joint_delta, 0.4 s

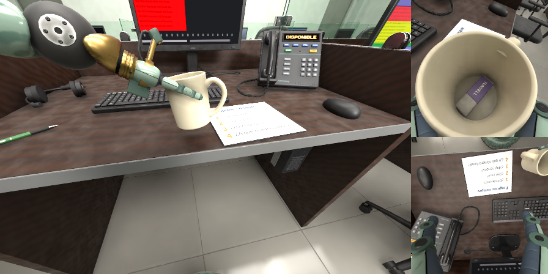R joints 144 42 -123 74 122 -101 -65, 440 -251 364, 0 0 -100, 0 100 0, 83, tips 0 -50 96, 0 49 97. L joints 83 42 -102 112 -91 16 -96, 388 -36 108, 18 -84 -51, -94 -31 18, 71, tips 0 39 97, 0 -43 96. Torso joints 313. Camera 122 -17 204, 78 -15 -61, -19 -98 0

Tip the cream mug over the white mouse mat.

R500501500503500502501500 L415332575362627485415485t500454486i500564467 T501
